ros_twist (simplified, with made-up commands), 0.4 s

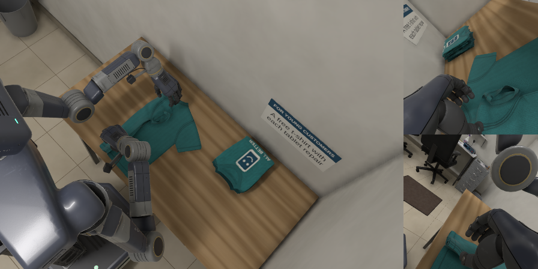R 298 20 879, 0 17 -99, 0 99 17, 28, tips 15 24 125, 21 68 125, 4 68 126, -12 69 122, -28 70 109. L 579 23 875, 1 -2 -100, -13 99 -2, 45, tips 15 -16 125, 21 -77 126, 4 -77 125, -13 -78 122, -28 -79 109. Base. Camera 100 -472 2163, 34 20 -92, 69 -71 10

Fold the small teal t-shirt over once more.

right_twist: {linear: {x: -0.010, y: -0.033, z: -0.004}, angular: {x: 0.28, y: -0.01, z: 0.00}}
right_gripper: {position: 0.002}
right_thumb: {thumb_x: 0.003, thumb_y: 0.024, thumb_z: -0.007}
right_index: {index_x: -0.001, index_y: -0.008, index_z: -0.004}
right_middle: {middle_x: 0.000, middle_y: -0.004, middle_z: -0.002}
right_ring: {ring_x: 0.000, ring_y: 0.000, ring_z: 0.000}
right_little: {little_x: 0.000, little_y: 0.000, little_z: 0.000}
left_twist: {linear: {x: -0.053, y: -0.016, z: -0.006}, angular: {x: -0.08, y: -0.01, z: -0.10}}
left_gripper: {position: 0.036}
left_thumb: {thumb_x: 0.001, thumb_y: -0.017, thumb_z: -0.002}
left_index: {index_x: 0.000, index_y: 0.005, index_z: -0.001}
left_middle: {middle_x: 0.000, middle_y: 0.003, middle_z: -0.001}
left_ring: {ring_x: 0.000, ring_y: 0.000, ring_z: 0.000}
left_little: {little_x: 0.000, little_y: 0.000, little_z: 0.000}
cmd_vel: {linear: {x: 0.000, y: 0.000}, angular: {z: 0.000}}
